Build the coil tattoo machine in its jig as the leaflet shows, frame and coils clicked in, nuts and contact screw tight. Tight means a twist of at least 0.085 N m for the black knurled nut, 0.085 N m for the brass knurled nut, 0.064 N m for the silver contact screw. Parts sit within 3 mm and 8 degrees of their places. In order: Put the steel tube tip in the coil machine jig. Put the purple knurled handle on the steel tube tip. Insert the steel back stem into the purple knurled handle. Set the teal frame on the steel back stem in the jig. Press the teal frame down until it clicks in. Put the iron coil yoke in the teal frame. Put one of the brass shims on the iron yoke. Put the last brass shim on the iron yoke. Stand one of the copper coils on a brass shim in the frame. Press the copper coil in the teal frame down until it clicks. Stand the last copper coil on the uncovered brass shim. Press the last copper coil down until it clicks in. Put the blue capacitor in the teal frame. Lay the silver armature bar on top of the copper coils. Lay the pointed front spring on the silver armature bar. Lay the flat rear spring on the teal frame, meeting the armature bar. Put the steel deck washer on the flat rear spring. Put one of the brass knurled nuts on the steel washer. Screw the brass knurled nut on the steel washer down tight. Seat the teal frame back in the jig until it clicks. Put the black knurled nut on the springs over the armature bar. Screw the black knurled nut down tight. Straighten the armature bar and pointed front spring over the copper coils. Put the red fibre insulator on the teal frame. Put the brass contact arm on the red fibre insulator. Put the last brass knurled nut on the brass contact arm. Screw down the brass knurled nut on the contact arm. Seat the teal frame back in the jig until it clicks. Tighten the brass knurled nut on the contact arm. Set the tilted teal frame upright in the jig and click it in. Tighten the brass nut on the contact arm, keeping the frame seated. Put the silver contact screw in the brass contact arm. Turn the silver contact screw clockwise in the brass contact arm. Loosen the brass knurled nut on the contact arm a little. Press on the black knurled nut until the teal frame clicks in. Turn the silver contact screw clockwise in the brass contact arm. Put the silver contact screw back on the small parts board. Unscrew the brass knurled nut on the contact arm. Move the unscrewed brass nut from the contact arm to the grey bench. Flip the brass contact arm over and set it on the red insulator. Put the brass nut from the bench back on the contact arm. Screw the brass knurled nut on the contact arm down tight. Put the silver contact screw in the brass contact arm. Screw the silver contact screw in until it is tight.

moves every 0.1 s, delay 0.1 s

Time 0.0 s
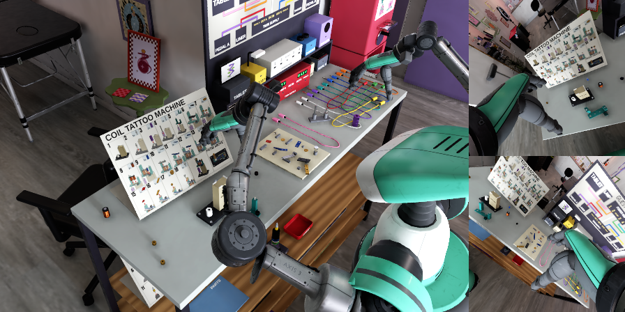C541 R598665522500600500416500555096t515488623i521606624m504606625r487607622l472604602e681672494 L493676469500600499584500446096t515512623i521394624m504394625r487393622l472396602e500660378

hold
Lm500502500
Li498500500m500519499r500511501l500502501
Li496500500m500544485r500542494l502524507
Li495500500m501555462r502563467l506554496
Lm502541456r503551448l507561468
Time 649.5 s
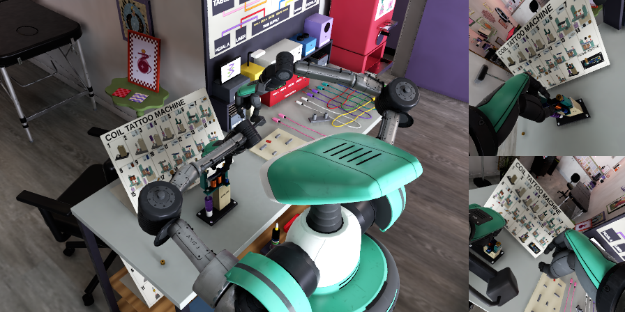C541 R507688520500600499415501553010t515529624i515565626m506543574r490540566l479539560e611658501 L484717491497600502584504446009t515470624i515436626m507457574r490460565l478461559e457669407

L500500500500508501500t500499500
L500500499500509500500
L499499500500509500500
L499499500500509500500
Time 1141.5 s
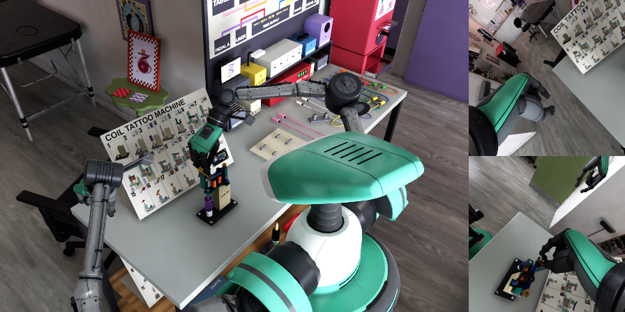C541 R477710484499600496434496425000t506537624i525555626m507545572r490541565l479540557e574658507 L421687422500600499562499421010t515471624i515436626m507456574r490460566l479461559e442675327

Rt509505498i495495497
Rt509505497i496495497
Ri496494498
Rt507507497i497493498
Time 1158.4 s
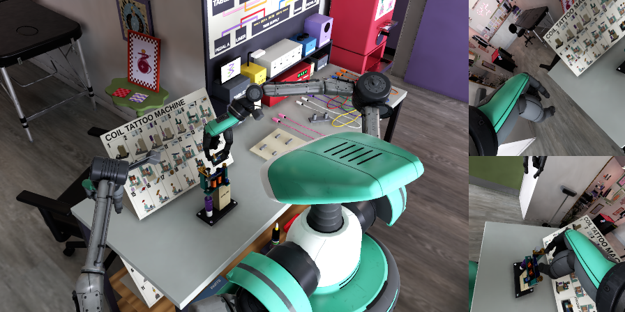C541 R484704491492597478403487479014t515527625i515567626m507544574r490540566l478539560e594657506 L426688428500600499554499416011t515472624i515435626m507456574r490460566l479461559e441674330

R506501507495516500500 L531507534501517500500
R506501507495515500500 L533508535501518500500e494495524
R507501507495515499500 L533507536501518500500e494495525
R507501507495515499500 L533507535501518500500
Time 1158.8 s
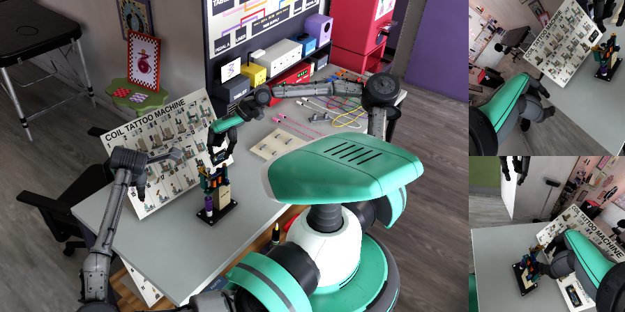C541 R486704494487595473401487501014t515527625i515567626m507544574r490540566l478539560e600657504 L439691442500600500532500405011t515472624i515435626m507456574r490460566l479461559e439673339

R507500506496516500500 L533506535501518499500
R507502506496516499500 L533507535501518499500
R506501506495515499500 L533507535502518500500
R506501507495515499500 L533507535502518500500
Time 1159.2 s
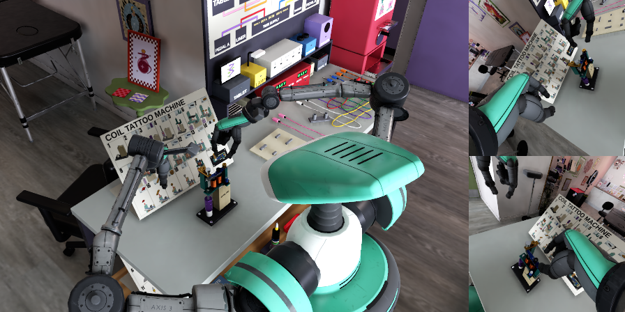C541 R489704496482594470403489523014t515527625i515567626m507544574r490540566l478539560e605655502 L452694456501600500508500400011t515472624i515435626m507456574r490460566l479461559e437673352

R506501507495515500500 L533507535501517500500e501499536
R507501506496516500500 L533507536501517499500
R506501505495516499500 L533507535501518500500
R505500504495515499500 L532507534502518500500
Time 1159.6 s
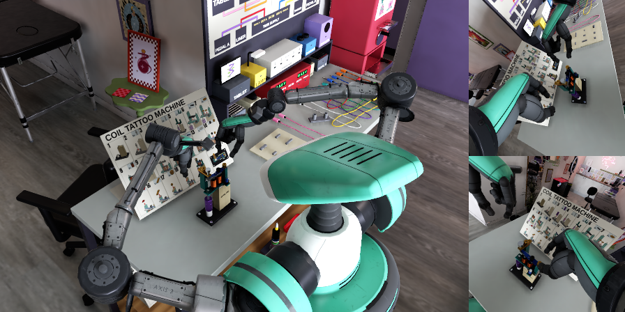C541 R491705499475592468411491544014t515527625i515567626m507544574r490540566l478539560e609654500 L465697470501600501483502401011t515472624i515435626m507456574r490460566l479461559e437673367

R504501504495515499500 L530506531502517500500
R503506503496514499500e500483490 L523509525501513499500
R503513503497511500500e497485492 L514514515501507500500
R502520502499506500500 L506514506501503500500
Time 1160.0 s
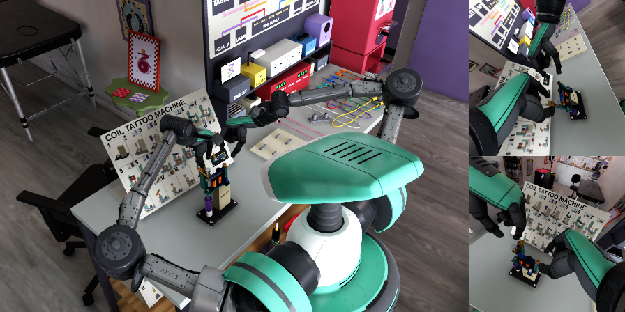C541 R493706500470590467421496561014t515527625i515567626m507544574r490540566l478539560e610649496 L476700482502600502462503407011t515472624i515435626m507456574r490460566l479461559e440675382

R499524499500503500500 L502508501
R498520497
hold
R500502500
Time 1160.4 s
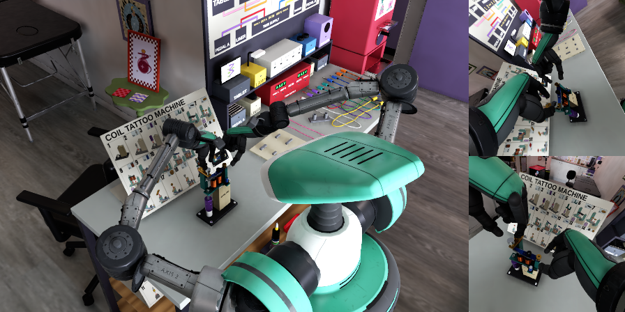C541 R492715500469589468424496564014t515527625i515567626m507544574r490540566l478539560e607645495 L477703483502600503461503408011t515472624i515435626m507456574r490460566l479461559e440677383

hold
hold
R498504498t500501500i500499500
R496508497500499499500
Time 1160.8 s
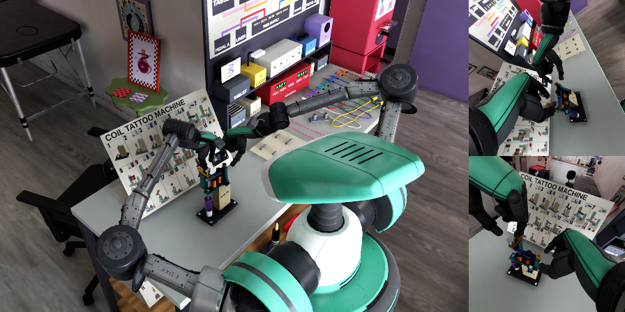C541 R492715500468589468424496565014t515527625i515567626m507544574r490540566l478539560e607645495 L477703483502600503461503408011t515472624i515435626m507456574r490460566l479461559e440677383

R495511496
R496511496
R497511496 L500500500
R497509496
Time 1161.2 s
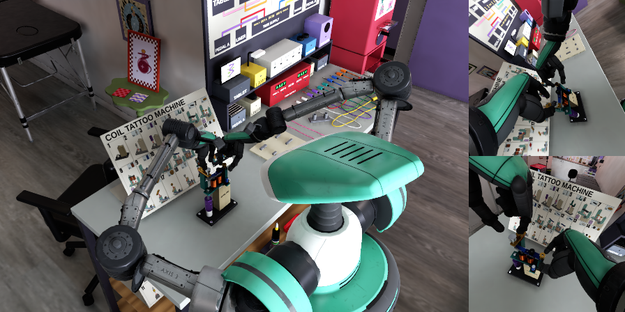C541 R491719498470590468423497564012t515527625i515566626m507544574r490540566l478539560e603643495 L477703483502600503461503408011t515472624i515435626m507456574r490460566l479461559e440677383

R498506497e492495498
hold
hold
hold
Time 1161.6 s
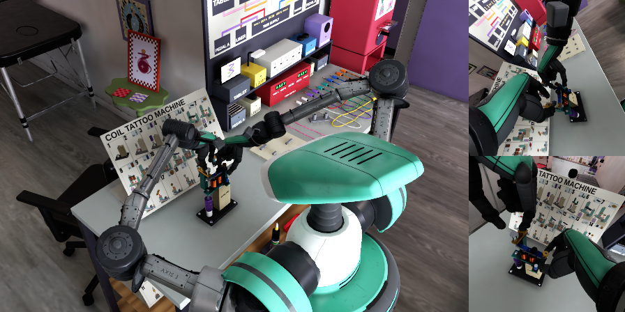C541 R490722497470590467423497564012t515527625i515566626m507544574r490540566l478539560e600641495 L477703483502600503461503408011t515472624i515435626m507456574r490460566l479461559e440677383

hold
Rt500506500i500494500
hold
Rt500506500i501493500
Rt500506500i501493500
Rt500504499i501496499
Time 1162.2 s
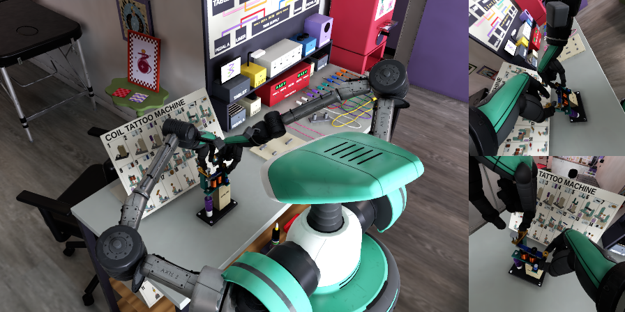C541 R490721497470590467423497564005t515532625i515561626m507544574r490540566l478539560e600641495 L477703483502600503461503408011t515472624i515435626m507456574r490460566l479461559e440677383

Rt500508497i501492497m500500498r500500498l501500498
Rt501510496i502490496m500500497r500500497
Rm500500497l501501497
Rt501511497i502489497m500500497r500500497
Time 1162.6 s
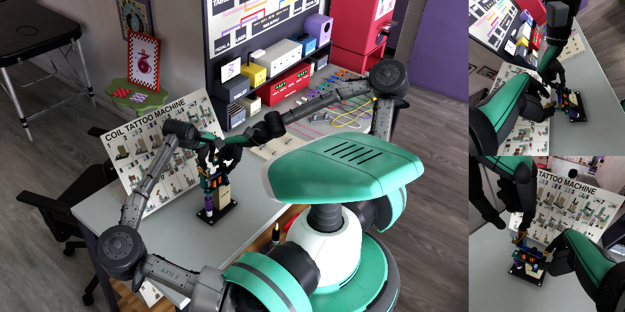C541 R490722497470590467423497564004t515533624i516559626m507544572r490540564l479539558e600641495 L477703483502600503461503408011t515472624i515435626m507456574r490460566l479461559e440677383

Rm500500497r500500497l501500497
Rm500500497l500500498
Rm500500497r500500497l500500498
Rm500500497l500500498
Rm500500497r500501497l500501498
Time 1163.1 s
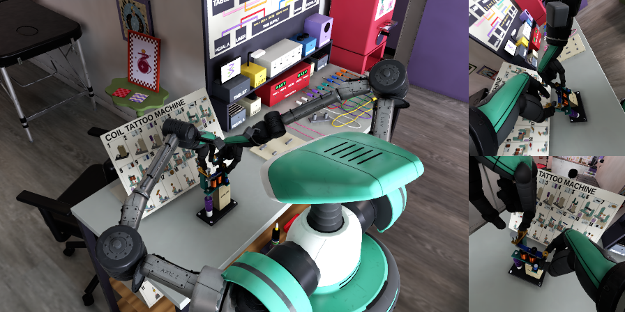C541 R490722498470590467423497564004t515533625i516559626m507544567r491540560l479540554e600641495 L477703483502600503461503408011t515472624i515435626m507456574r490460566l479461559e440677383

hold
Rm500500497r499501498l500501498
hold
Rt501513496i501487495m500501499r499501499l500501499
Rt502520493i503481492r500502500
Rt503523492i504478491r500502500
Ri504478491r500501499
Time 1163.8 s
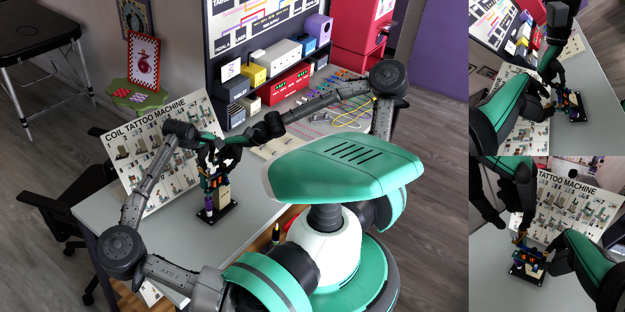C541 R490722497470590467423497564004t515533624i516559626m507545563r490542557l478541551e600641495 L477703483502600503461503408011t515472624i515435626m507456574r490460566l479461559e440677383

Rm500500499
Ri500477490
hold
hold
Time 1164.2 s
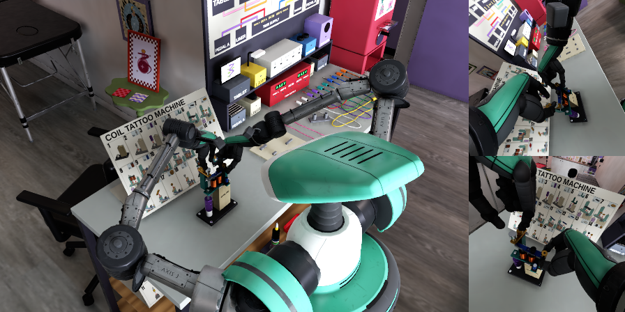C541 R490722498470590467423497564003t517534625i519559626m507545563r490543556l478542551e600641495 L477703483502600503461503408011t515472624i515435626m507456574r490460566l479461559e440677383

hold
hold
L500500500
L500502500500502500500
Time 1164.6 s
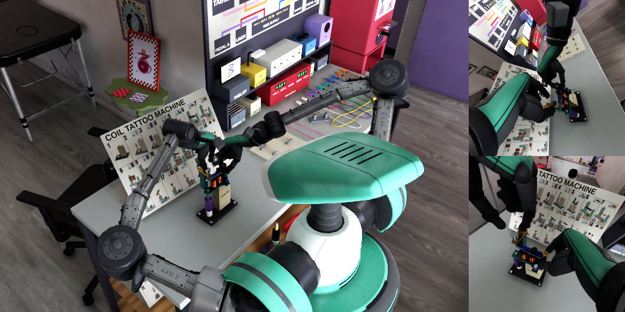C541 R490722497470590467423497564003t515534625i516559626m507545563r490543556l478542551e600641495 L477703483502600503461503408011t515472624i515435626m507456574r490460566l479461559e440677383

L500503500500504500500
L501504500500504500500
L501504500500504500500
L501504500500504500500
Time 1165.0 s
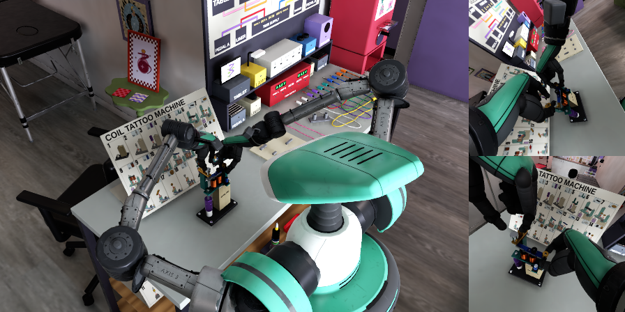C541 R490722497470590467423497564003t515534625i516559626m507545563r490543556l478542551e600641495 L477704483502600503458503410011t515472624i515435626m507456574r490460566l479461559e440678383

L500504500500504500500
L500505500500503500500
L500506500500502500500
L500506500
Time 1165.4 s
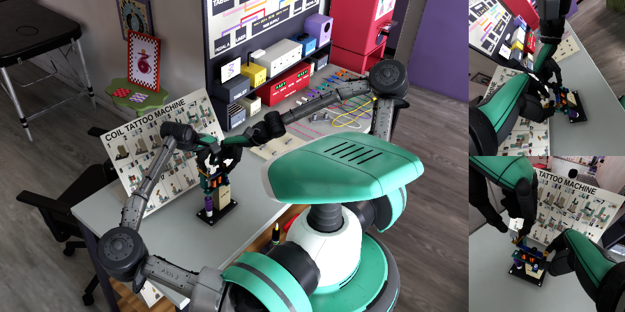C541 R490722497470590467423497564003t515534625i516559626m507545563r490543556l478542551e600641495 L477706483502600503453503412011t515472624i515435626m507456574r490460566l479461559e440680384

L500506500e500498500
L500506499
L500504499
hold
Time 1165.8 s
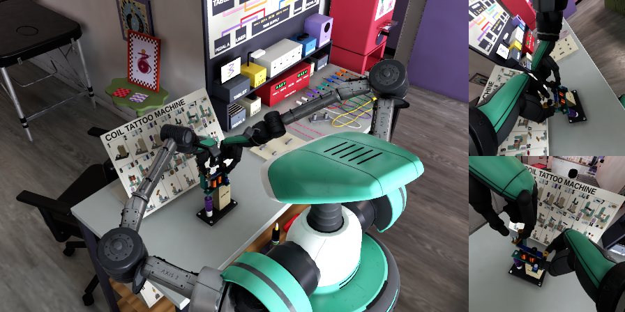C541 R490722497470590467423497564003t515534625i516559626m507545563r490543556l478542551e600641495 L477709483502600503452503412011t515472624i515435626m507456574r490460566l479461559e440680384

hold
hold
Lt500495500i501506500
hold
L501499500t500495500i501506500
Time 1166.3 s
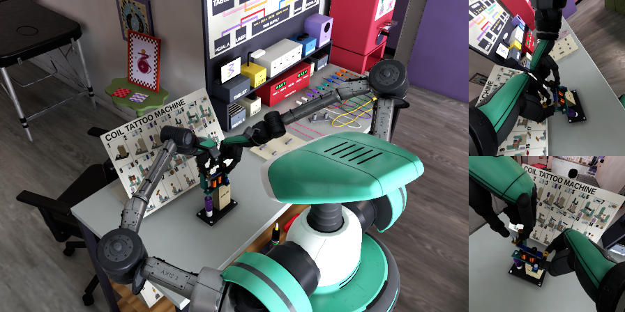C541 R490722497470590467423497564003t515534625i516559626m507545563r490543556l478542551e600641495 L477709483502600503452503412006t515468624i516439626m507456574r490460566l479461559e440680383

Lt500501500i500505500
Lt500496499i500505498m500500499
Lt501491497i501509496m500500497r500500497l500500498
Lt501489497
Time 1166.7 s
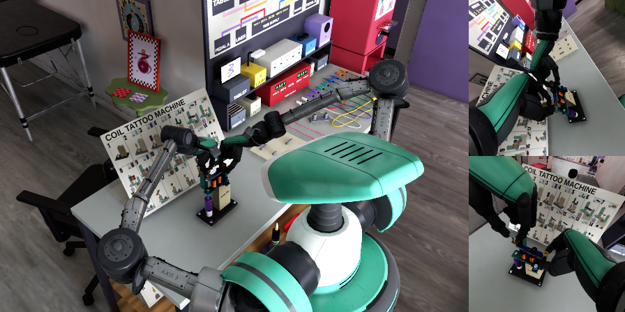C541 R490722497470590467423497564003t515534625i516559626m507545563r490543556l478542551e600641495 L477709483502600503452503412005t515469625i516441626m507456574r490460566l479461559e440680383

Li501508498m500500497r500500497l501500497
Lm500500497r500500497l501499497
Lm500500497r500500497
Lm500500497r500500497l500500498
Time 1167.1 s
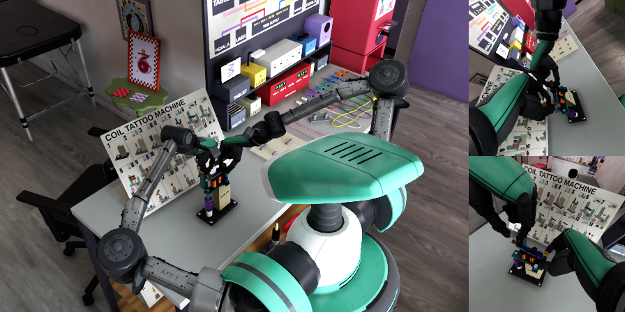C541 R490722497470590467423497564003t515534625i516559626m507545563r490543556l478542551e600641495 L477709483502600503452503412004t515467624i516441626m507456570r490460562l479460556e440680383

Lm500500497r500500497l500500498
hold
Lm500500497r500499498l500499498
hold
Lt500488497i502512496m500500497r500499499
Lt502477492i504523490m500500499r500498500
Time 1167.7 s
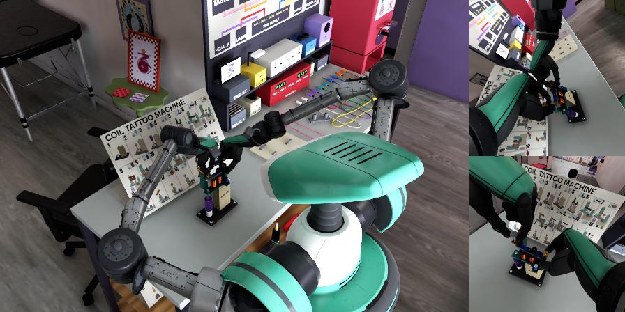C541 R490722497470590467423497564003t515534625i516559626m507545563r490543556l478542551e600641495 L477709483502600503452503412004t515467624i516441626m507456565r490460558l478459552e440680383

Lt504466484i507533482
Lt504466483i506534480r499499499l500499499
Lt506466483i504535480m500499499r499499499
Lr499499498
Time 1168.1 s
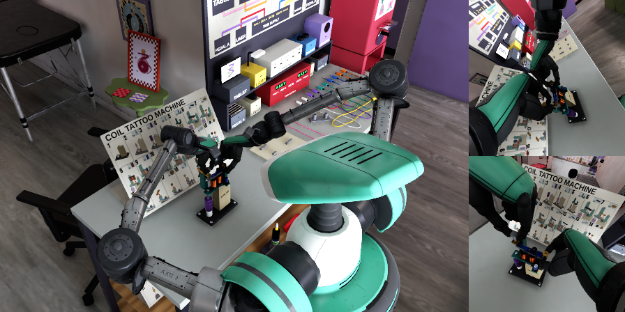C541 R490722497470590467423497564003t515534625i516559626m507545563r490543556l478542551e600641495 L477709483502600503452503412001t512465624i517442625m507456564r490458558l478459552e440680383

Lt509466483i506534481r500499499
hold
hold
L500500500500506500500
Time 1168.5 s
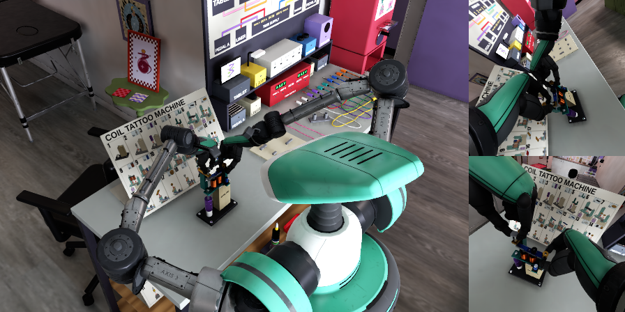C541 R490722497470590467423497564003t515534625i516559626m507545563r490543556l478542551e600641495 L477709483502600503452503412002t512465624i517442625m507455563r490457556l478458551e440680383

L500500500500512500500
L500500500500510500500
hold
Lt509466483
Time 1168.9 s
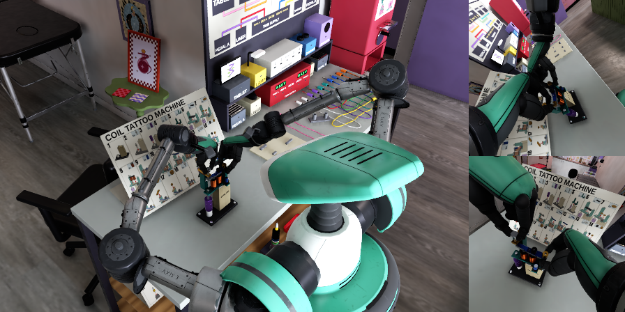C541 R490722497470590467423497564003t515534625i516559626m507545563r490543556l478542551e600641495 L477709483502600503443503418002t513465624i517442625m507455563r490457556l478458551e441682385

hold
hold
L500499500500506500500
L500499500500511500500
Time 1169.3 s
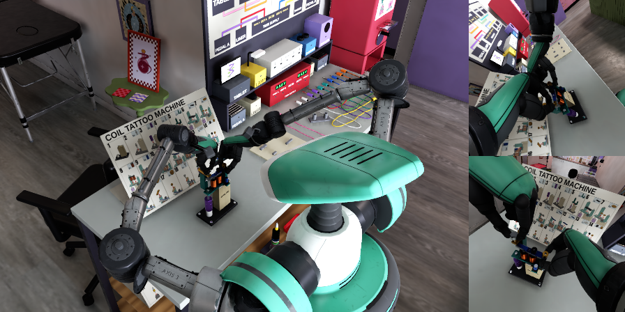C541 R490722497470590467423497564003t515534625i516559626m507545563r490543556l478542551e600641495 L477709483502600503443503418002t518466624i516442625m507455563r490457556l478458551e441682385

L500500499500510499500t501466483
hold
hold
Lt498466483i507534481
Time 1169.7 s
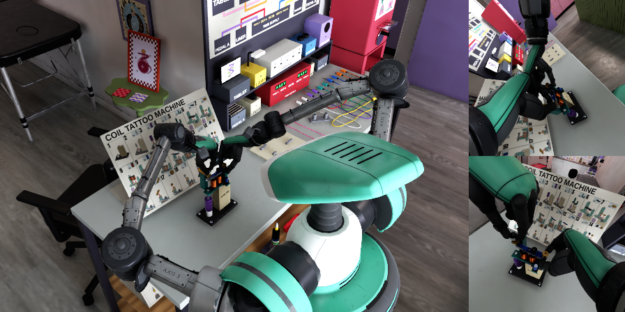C541 R490722497470590467423497564003t515534625i516559626m507545563r490543556l478542551e600641495 L477709483503600502434504425002t521465624i516442625m507455563r490457556l478458551e441683387

hold
L500500500500503501500
L500500500500509501500
Rt504523492i504478491 L500499500500510500500
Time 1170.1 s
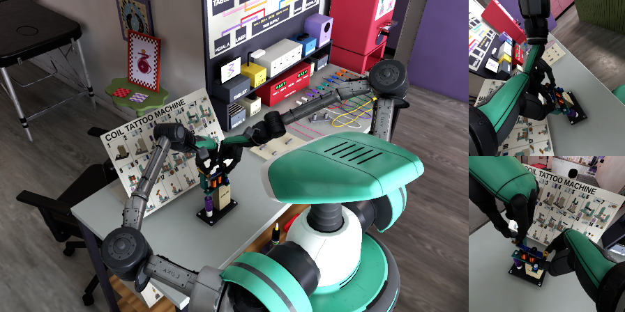C541 R490722497470590467423497564003t515534625i516559626m507545563r490543556l478542551e600641495 L477709483503600502433504426002t519465624i516442625m507455563r490457556l478458551e441683387

L500499500499506499500
L500499500500502500500
Lt499467484
hold
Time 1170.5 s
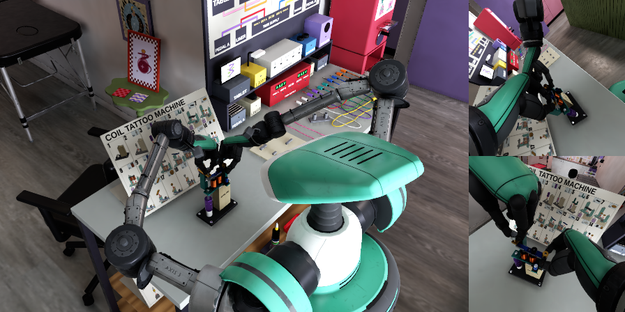C541 R490722497470590467423497564003t516534625i516559626m507545563r490543556l478542551e600641495 L477709483503600502426504432002t518465624i516442625m507455563r490457556l478458551e443684389

Lt499474489i505528487
Lt502491497i502510497
Lt505500500i499500500
Lt505501500i499499499
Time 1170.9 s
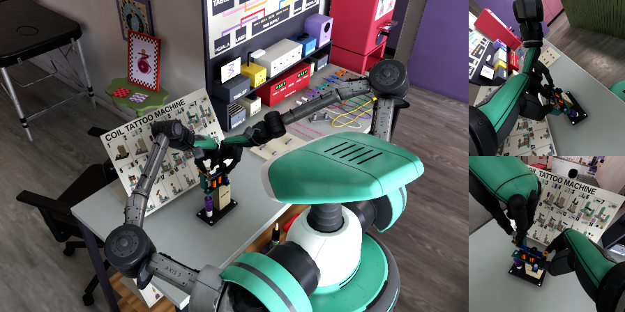C541 R490722497470590467423497564003t516534625i516559626m507545563r490543556l478542551e600641495 L477709483503600502426504433003t513465624i517441626m507455563r490457556l478458551e442684389

Lt502501500i499499500
Lt501502500i500498500
Lt500505500i500496500m500500502r500501501l500501501
Lt499504500i500496499m500499504r500502504l500500503
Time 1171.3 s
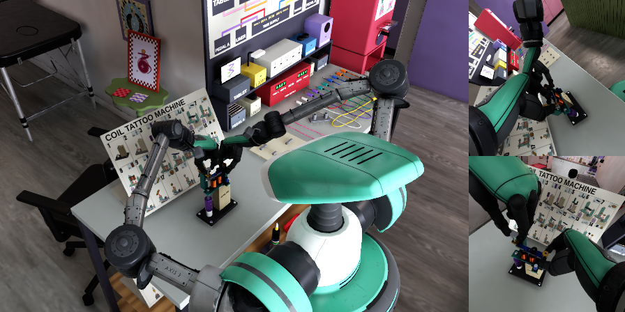C541 R490722497470590467423497564003t516534625i516559626m507545563r490543556l478542551e600641495 L477709483503600502426504432007t518468624i515439626m507455563r490457556l478458551e442684389

Lt498502500m500501505r500501503l501502505
Lt498500500m499502507r500501507l500501503
Lt498500500r500501505l501502504
Lm500501504r500501505
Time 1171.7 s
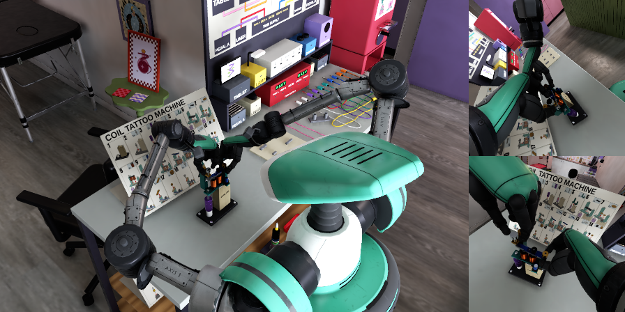C541 R490722497470590467423497564003t516534625i516559626m507545563r490543556l478542551e600641495 L477709483503600502426504432011t517472624i515435625m507456569r490459561l478460555e442684389

Lm500500502r500500502l501501503
Lm500500502r500500502
Lr500500501
hold
Lt500498500i500501500
L501500499t500491498i501508498m500500499r500500498l500499499
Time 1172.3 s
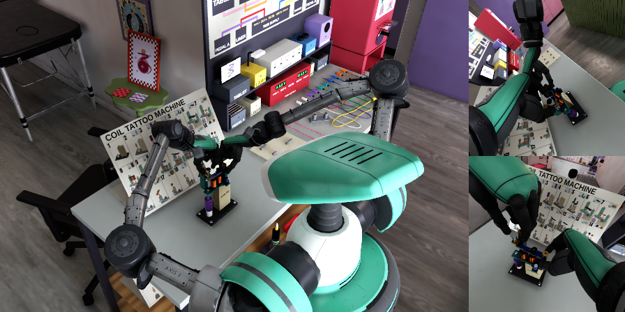C541 R490722497470590467423497564003t516534625i516559626m507545563r490543556l478542551e600641495 L477709483503600502426504432011t515472624i515434625m506457573r490460566l479461559e442684389

Lt500498500i500502500m500499501r500500499l500500501
Lt501491498i501508498m500500499r500500498l500499499
Lt500505501i499497501m500500501r500500501l500500501
Lm500500501
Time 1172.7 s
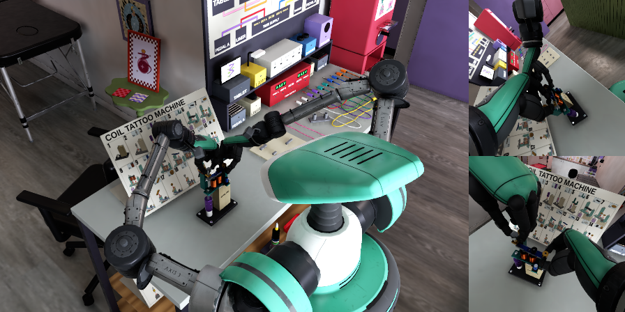C541 R490722497470590467423497564003t516534625i516559626m507545563r490543556l478542551e600641495 L478709483503600502426504432004t516466623i516439624m506457573r490460565l478461559e442684389

Lt499506501i499496501
Lt500499501i500501501
Lt500495500i500504500
Lt500493500i501506500
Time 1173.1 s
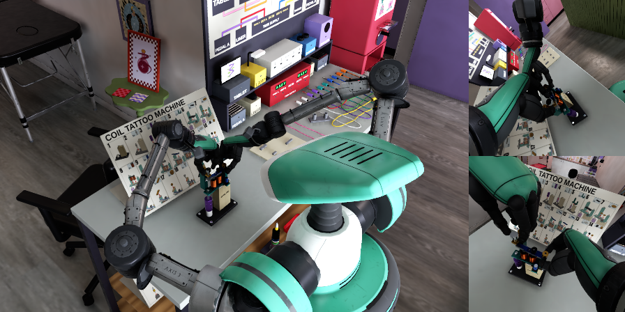C541 R490722497470590467423497564003t516534625i516559626m507545563r490543556l478542551e600641495 L477709483503600502426504432010t515471625i515436626m506457574r490460566l478461560e442684389

Lt500494500i501507500
Lt500499500i500502500
Lt500495498i500505498m500500499r500500499l501500499
Lt501492497i501507497m500500497r500500497l501500497
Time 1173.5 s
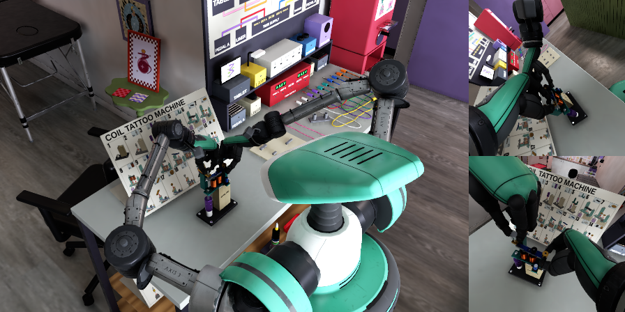C541 R490722497470590467423497564003t516534625i516559626m507545563r490543556l478542551e600641495 L477709483503600502426504432005t515468625i516440626m506457574r490460566l478461559e442684389

hold
Lt501491498i502508498m500500497r500500497l501500497
Li501508498m500500497r500500497l500500498
Lm500500497l500500498
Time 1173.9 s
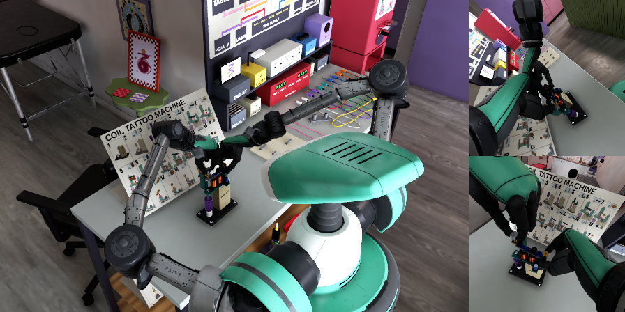C541 R490722497470590467423497564003t516534625i516559626m507545563r490543556l478542551e600641495 L478709483503600502426504432003t515466624i516440626m506456571r490460562l479461556e442684389

Lm500500497r500500497l500500498
hold
Lm500500497r500499498l500499498
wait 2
Lm500499498r499499499l500499499
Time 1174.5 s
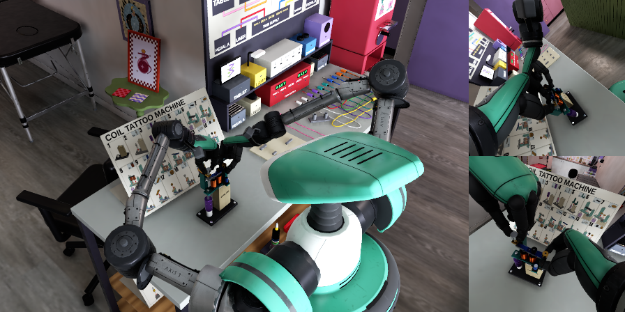C541 R490722497470590467423497564003t516534625i516559626m507545563r490543556l478542551e600641495 L477709483503600502426504432003t515466625i516440626m507456566r490459558l478460553e442684389

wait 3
Lt501497499i501503499m500500501r500500501l500500501
Lt500504500i500496500m500500503r500501502l500501502
Lt500505500i500495500r500501503
Li499496500m500500503l501501502
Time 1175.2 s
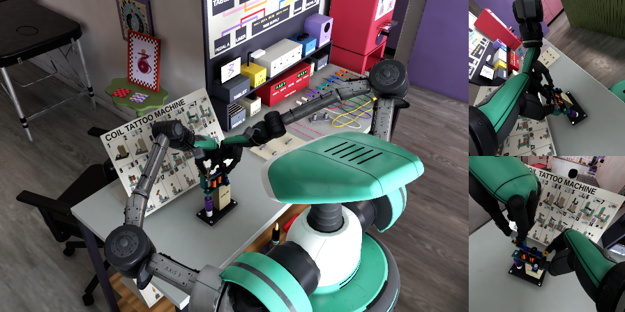C541 R490722497470590467423497564003t516534625i516559626m507545563r490543556l478542551e600641495 L477709483503600502426504432007t515468625i516438626m507455566r490459559l478460553e442684389

Lt501502500r500500502l501500502
Lm500500502r500500502
Lt501499500i500501500r500500502
Lt501495499i501505499m500500502l500500501
Lt500491499i501510499r500500501
